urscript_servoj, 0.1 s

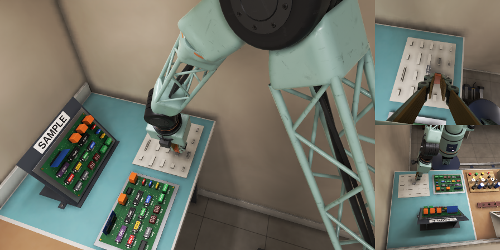R joints 26 33 119 -41 24 99, 619 -385 58, 1 -30 -95, -100 -3 0, 19. Torso joints 28. Camera 388 164 907, 21 -60 -77, -95 -32 -1
servoj([0.4511, 0.5748, 2.0854, -0.7070, 0.4237, 1.7305])
rq_move(228)
set_torso([0.028])

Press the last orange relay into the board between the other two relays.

servoj([0.4092, 0.5789, 2.1172, -0.9227, 0.4381, 1.9750])
rq_move(241)
